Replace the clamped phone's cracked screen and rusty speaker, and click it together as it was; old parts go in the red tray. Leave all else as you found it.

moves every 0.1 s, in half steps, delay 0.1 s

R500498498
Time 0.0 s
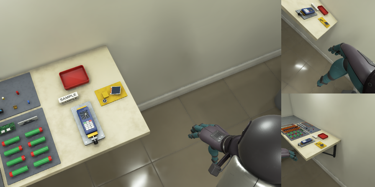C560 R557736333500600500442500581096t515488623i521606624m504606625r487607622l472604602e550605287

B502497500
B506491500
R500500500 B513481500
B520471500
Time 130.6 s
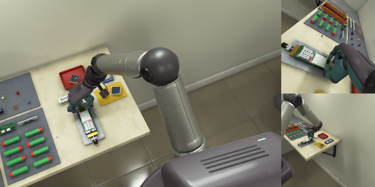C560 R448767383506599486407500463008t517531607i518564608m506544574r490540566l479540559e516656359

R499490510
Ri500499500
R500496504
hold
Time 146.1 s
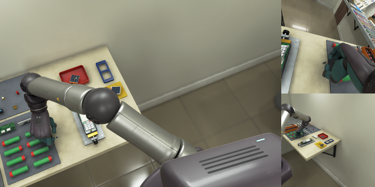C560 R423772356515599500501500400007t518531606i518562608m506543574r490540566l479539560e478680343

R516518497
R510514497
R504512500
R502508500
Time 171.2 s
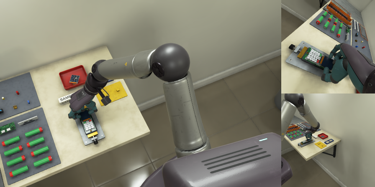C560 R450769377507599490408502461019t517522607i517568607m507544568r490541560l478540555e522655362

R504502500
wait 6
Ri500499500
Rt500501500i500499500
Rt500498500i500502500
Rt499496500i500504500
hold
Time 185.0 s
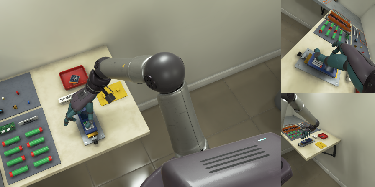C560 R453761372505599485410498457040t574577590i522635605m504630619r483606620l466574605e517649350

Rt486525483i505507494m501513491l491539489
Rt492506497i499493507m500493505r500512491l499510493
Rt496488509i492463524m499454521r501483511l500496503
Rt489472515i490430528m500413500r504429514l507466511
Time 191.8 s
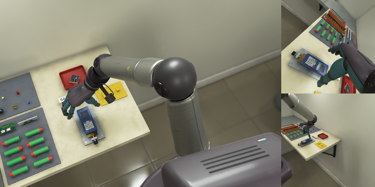C560 R452752375500600500410500457096t515488623i521604625m504606626r487607622l473601604e523644342

hold
hold
hold
hold
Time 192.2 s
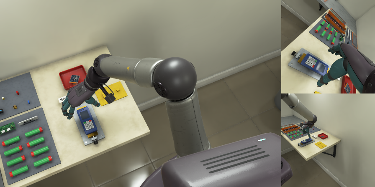C560 R452752375500600500410500457096t515488623i521604625m504606626r487607622l473601604e523644342

done
